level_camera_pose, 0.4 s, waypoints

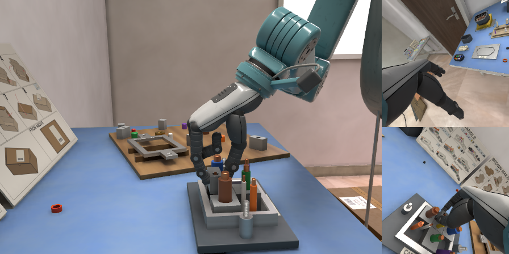R 34 196 516, 0 100 0, -100 0 -8, 5, tips 15 33 124, 15 61 125, 7 45 63. L 442 19 4, 0 100 0, 49 0 87, 96, tips 15 12 123, 21 -106 124, 4 -106 125. Base. Camera 267, 0 23 97, 100 2 0
R508549379500600500400500492005t500500500i500500500m500500500 L611505251500600500549500587096t500500500i500500500m500500500 B500500500

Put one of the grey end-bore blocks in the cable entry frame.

R508547379500600500400500492010t500496500i500503500
